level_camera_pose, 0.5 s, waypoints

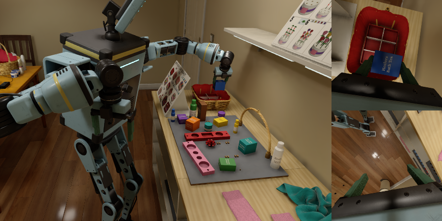R -158 435 699, 0 100 0, 96 0 -28, 110. L 388 569 1620, -5 91 42, 99 0 11, 69. Base. Camera 1576, 1 44 90, 100 -3 0
R460609425500600500596500472110 L597642655495591542599500511069 B500500500

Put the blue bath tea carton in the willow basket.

L595649688495591542599500511066
